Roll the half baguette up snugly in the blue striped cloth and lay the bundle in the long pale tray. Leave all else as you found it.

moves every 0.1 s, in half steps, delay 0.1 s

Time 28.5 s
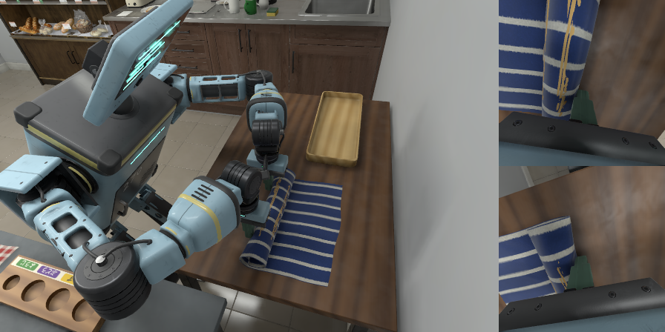C543 R488668367499600500406499534000e435611312 L505667410500600501406500534000e498623485

R552474480 L553474482e500478474
R555480481 L555480481e499480472
R556486478 L554488479e497488473
R556492478 L554492479
R556496478 L555496481
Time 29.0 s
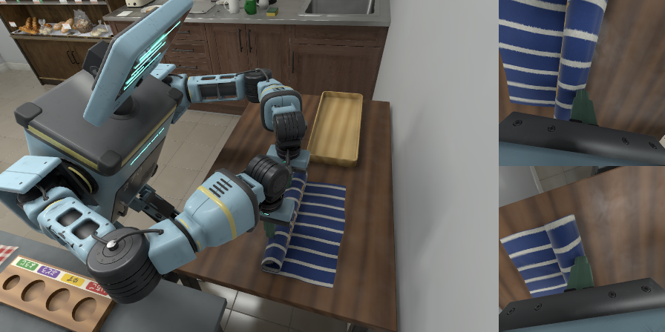C543 R503663362499600500406499534000e440610318 L519662404500600500406500534000e497619477

R556498478 L553498482
R552494480 L549494481
R541486484 L539486485
R513476494 L513476494
R485472506 L483472505
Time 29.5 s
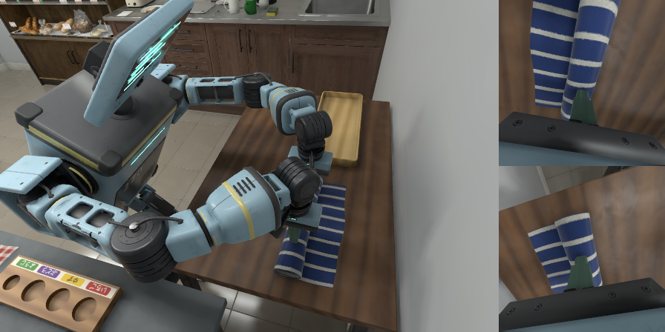C543 R514661358499600500406499534000e444610326 L530660401499600501406499534000e496617468

R461478517 L457478516
R448488520 L446490521e506496545
R462496514 L462498514
R486500504500500500500
hold
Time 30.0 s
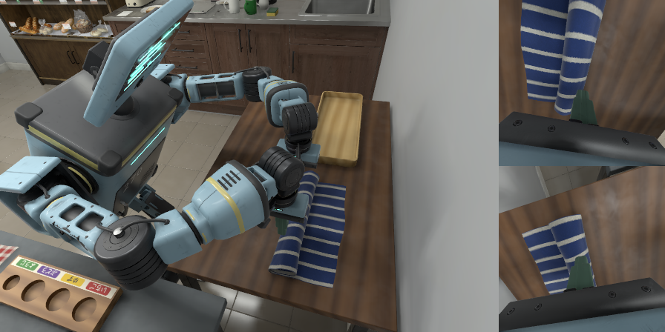C543 R505657361500600500406500534000e440608320 L520656404500600500406500534000e497615476

L502500499500500500500
L500500500
hold
hold
R485518506 L486518504
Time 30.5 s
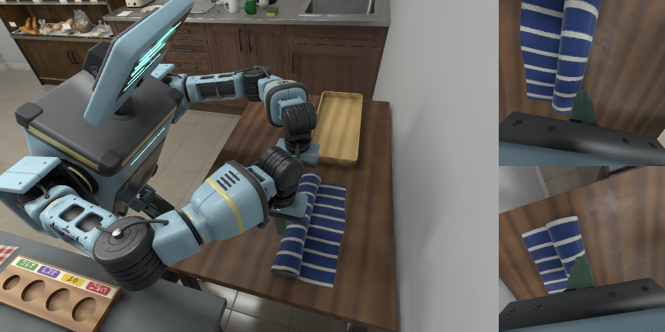C543 R505657361500600500406500534000e440608320 L521656404500600500406500534000e497615476

R463540516 L468540512
R464560513e489522479 L469560513
R483570505e494526487 L483570507
R498566501 L498566501
R507552497 L507552497
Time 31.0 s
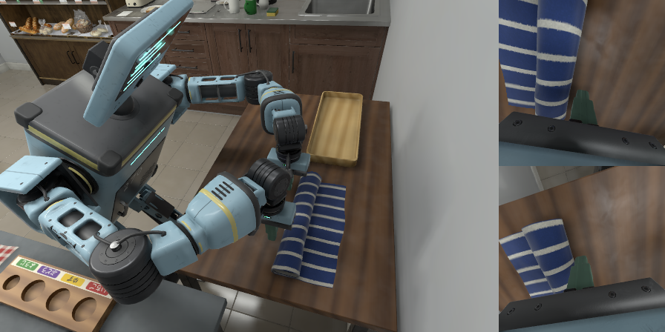C543 R499672363500600500406500534000e439614316 L516671406501600500406500534000e497624480

R517522493 L517524493
R524492490 L527494491
R534472488 L534472488
R539466485 L539466485
R545466483 L545466483
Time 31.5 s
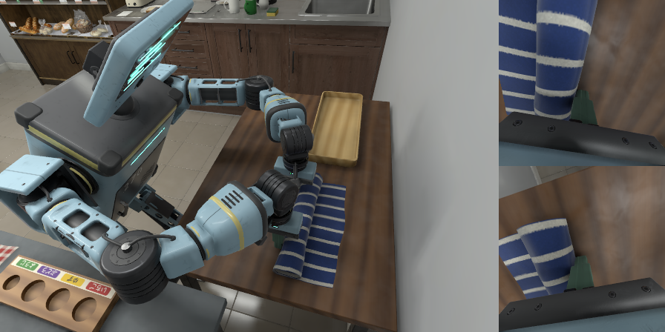C543 R507670360500600500406500534000e441614320 L523670403500600500406500534000e497623475

R549466481 L549466481
R552472480 L553470482e490474452
R554478479 L557476480e486474443
R555486481 L556484478
R555492481 L556492478498500496500
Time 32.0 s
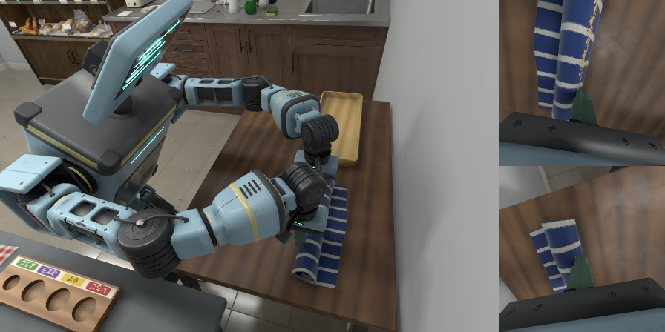C543 R520664356500600500406500534000e448612333 L536663398500600500406500534000e494617460

R554494479494500492500 L555494481496500486500
R556494478491500480500 L553496482492500477500
R553490477490500476500 L550494480491500473500
R546486480491500478500 L545488483492500475518
R516476476493500483500 L524482481493500483500
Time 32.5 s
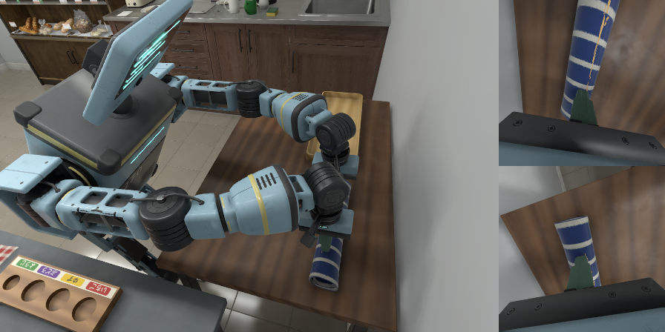C543 R534662351512599495407513534000e451612342 L550661393515599495407516534000e491616454

R474462461497500493520 L499476478497500493537
R437460455503500501500 L480474474499500498500
R416472462505500507540 L473478472498500501526
R409482470505500511500 L473488472496500502500
R406486473506500515534 L474498470494500502523
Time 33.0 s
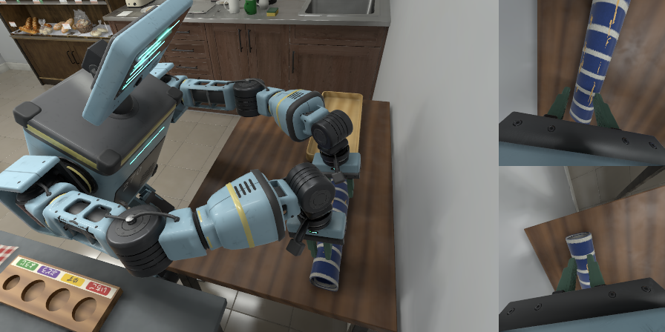C543 R519653340514599495407515534040e439606319 L547655386520598492408522533055e490613451

R404488474506500515500 L471502467494502502500
R401488473504500515526 L468504466494502502523
R404488474504500515500 L470504465493502503500e498498494
R412488477506500513500e443492453 L471504467493502503500
R439492485504500509500 L480502478
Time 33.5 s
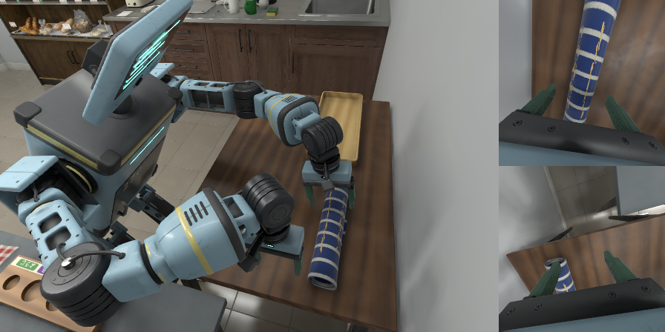C543 R496650333503600499406503534080e423604302 L540656378518597486408522533092e489614450

R473496494 L492500491
hold
L503502501
hold
L501510497498500501500
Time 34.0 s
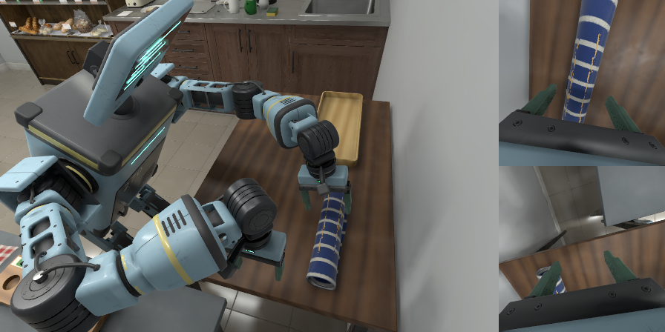C543 R491649332500600500406500534080e421604301 L538656376517597485408521533092e489614449

L505526496
L510536493496500502500
L509538492496500502497
L510540493496500502500
L510540493496500502497
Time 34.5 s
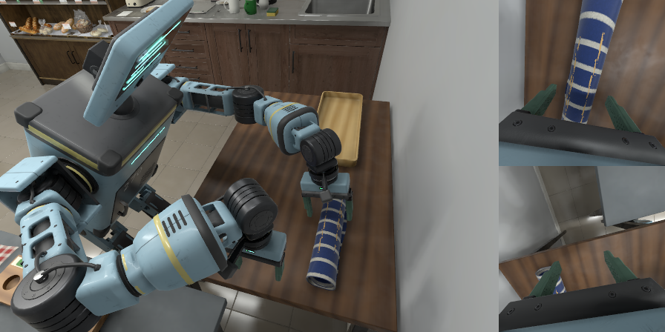C543 R491649332500600500406500534080e421604301 L540664374516597483408521533089e489619447

L510538493
L508532494496500502497
L505522496
L502510499499500498497
hold
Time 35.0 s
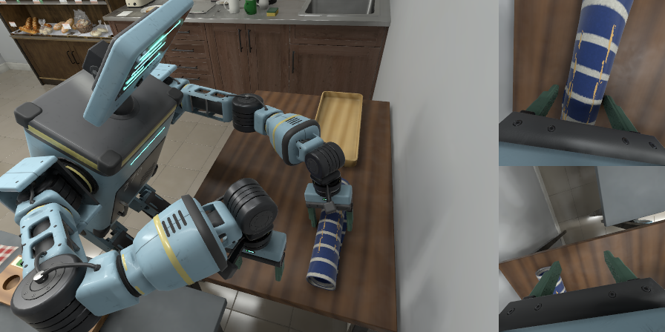C543 R491649332500600500406500534080e421604301 L542672373515597480408521532080e488623445

L500500500500500500497
hold
L499498498500500500497
hold
L500500500500500500497
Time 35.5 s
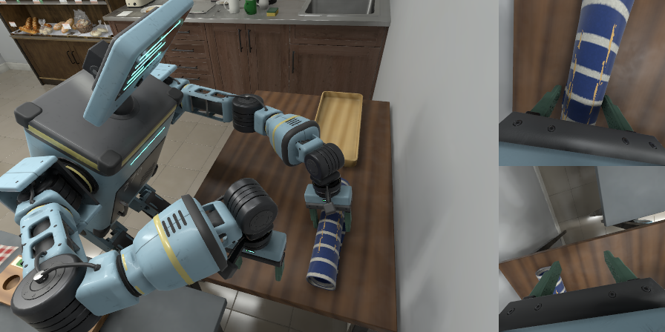C543 R491649332500600500406500534080e421604301 L542672373515597480408521532075e488623445

hold
L500500500500500500497
hold
L500500500500500500497
hold
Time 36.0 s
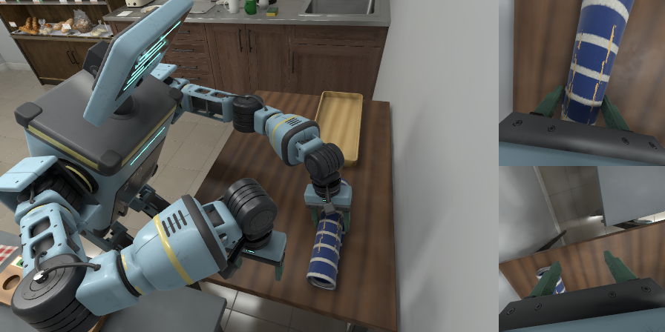C543 R491649332500600500406500534080e421604301 L542672373515597480408521532065e488623445

L500500500500500500497
hold
L500500500500500500497
hold
L500500500500500500497
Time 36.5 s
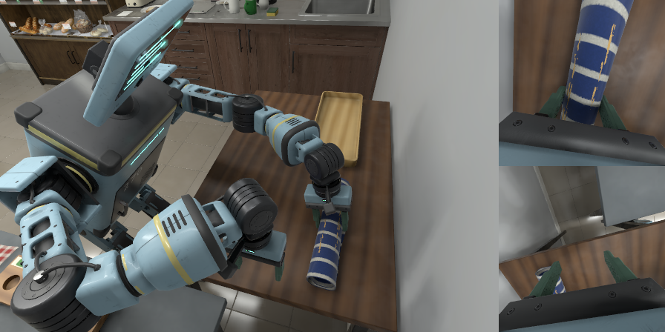C543 R491649332500600500406500534080e421604301 L542672373515597480408521532060e488623445

hold
L500500500500500500497
hold
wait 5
L503474507
L506444515499498498500
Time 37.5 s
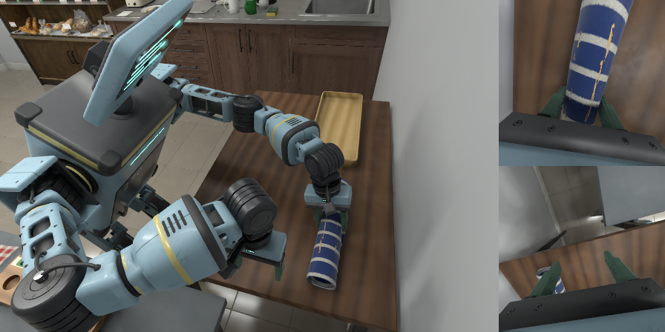C543 R491649332500600500406500534080e421604301 L543668374516597480408521532055e488622446

R500500500 L513420529
L518416547499498498500e519454540
L527428567500498500500e521460559
L534450583e524476566
L540468594e523490575
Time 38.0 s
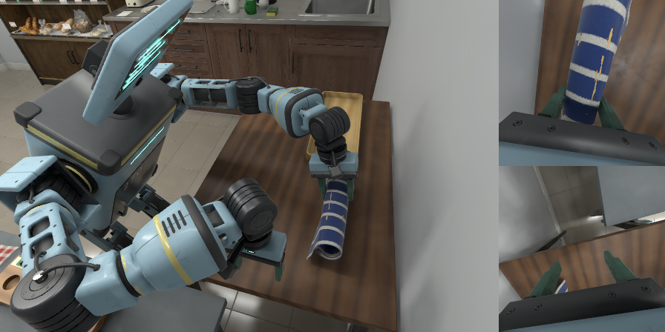C543 R491649332500600500406500534080e421604301 L548651388517597480407522530055e493613459

L540478598501500502500e518492577
L538486599
L540484598499500498500
L541496600498500496500
L541496600498500494500
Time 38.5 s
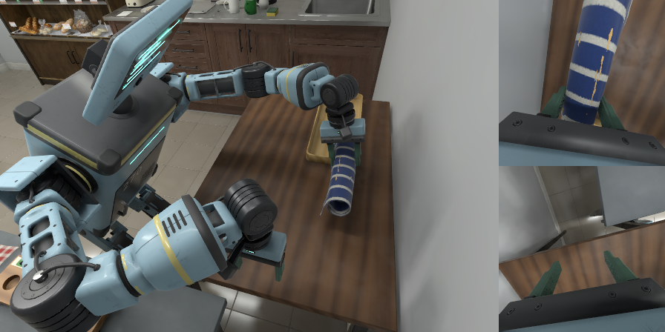C543 R491649332500600500406500534080e421604301 L559647415518596480408523530055e497613480

L541498600497500493500e500504581
L540498598497500493500e497504573
L541500600499500492500e495504565
L540500598499500492500e493506560
L541500600497500493500e491508556
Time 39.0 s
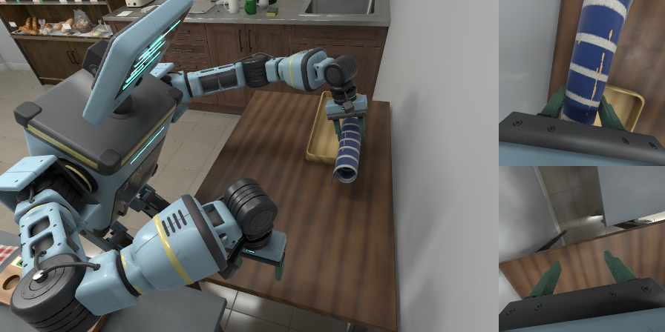C543 R491649332500600500406500534080e421604301 L570647442525594477410531530055e496614499

L541500600497500493500e491506550
L541498600497500493500e489504544
L540500598497500493500e488504538
L540500598499500492500e489500531
L537504597499500494500
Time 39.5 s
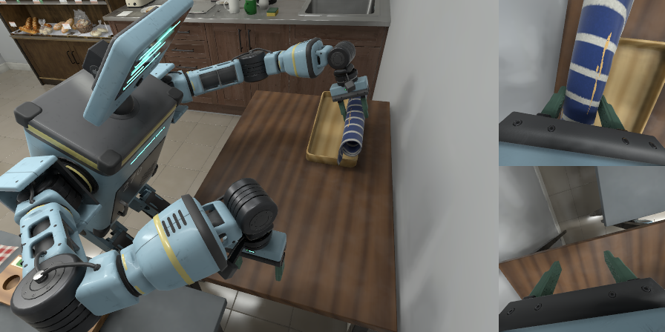C543 R491649332500600500406500534080e421604301 L581648470531592475412538529056e493615510

L528516586
L516534572501498502500
L498552546504498509500
L483562522506500515500
L472560512507500517500
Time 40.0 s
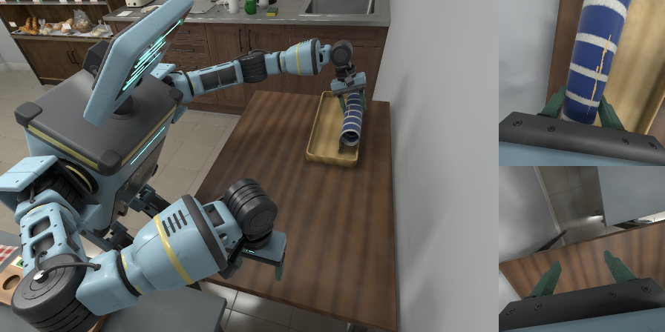C543 R491649332500600500406500534080e421604301 L583658486527593476410533529055e493619512

L465552511506500515500
L458540514506500513500
L455530517503500512500
L456522515501500508500
L464516511e479504546
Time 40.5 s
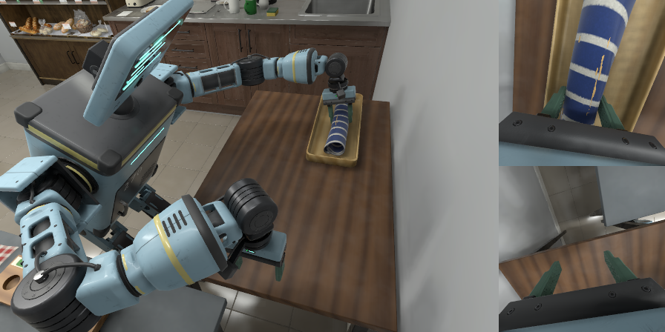C543 R491649332500600500406500534080e421604301 L572669490516597480407522530055e489625521

L479508507
L493502503500500500524
hold
hold
hold
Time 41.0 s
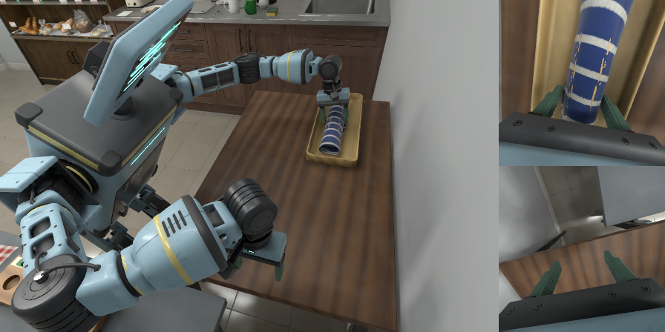C543 R491649332500600500406500534080e421604301 L569670490516597481407521531079e488625524

hold
hold
L497476503
L493450509
L485426515
L474416520501500502508
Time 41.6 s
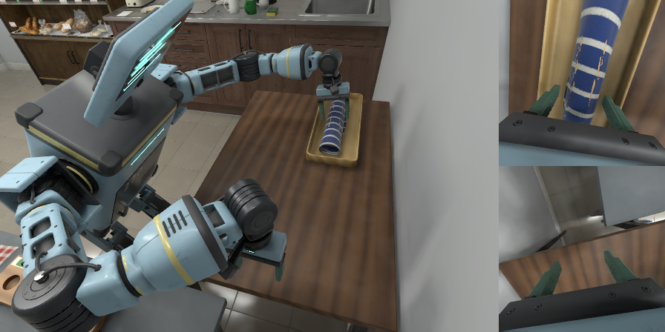C543 R491649332500600500406500534080e421604301 L568661492516597480407522531079e487621526

L455424526
L434440528500500500509
L419454530e445488574
L416462527498500501505
L429472522
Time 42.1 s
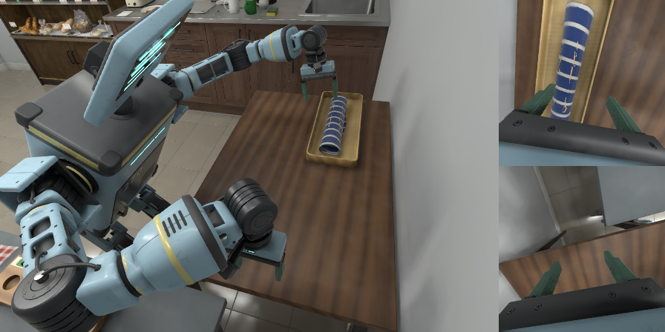C543 R491649332500600500406500534080e421604301 L550645500516597480407522530100e475617541

L448480516
L473490509
L491498504
hold
hold
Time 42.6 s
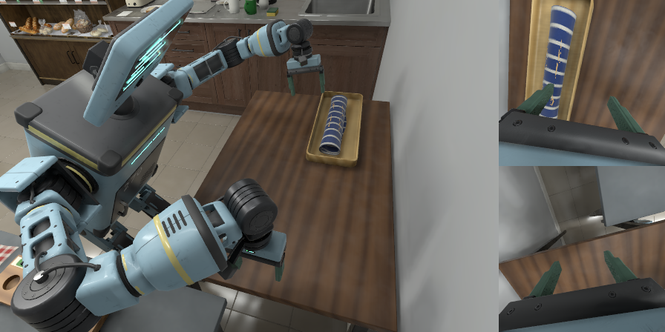C543 R491649332500600500406500534080e421604301 L543642502516597480407521531100e471617546

hold
hold
hold
hold
hold
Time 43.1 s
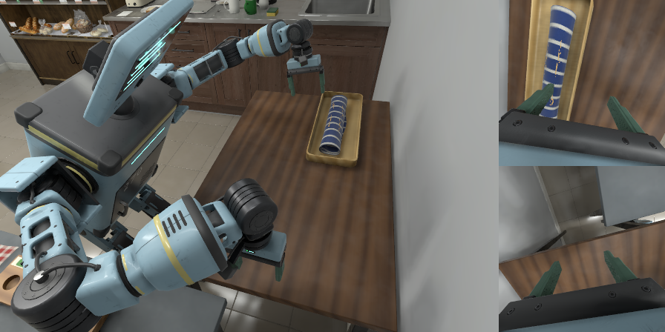C543 R491649332500600500406500534080e421604301 L543642502515597480407521531100e471617546

hold
hold
hold
hold
hold
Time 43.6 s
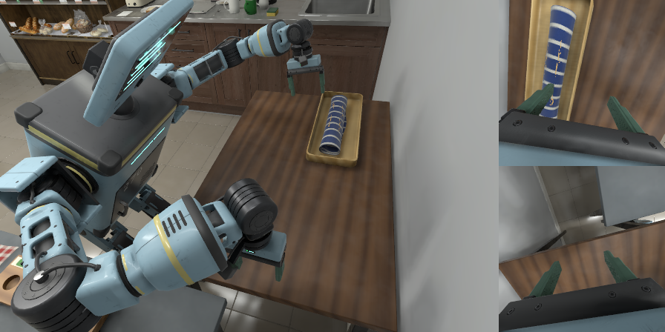C543 R491649332500600500406500534080e421604301 L543642502515597480407521531100e471617546

done
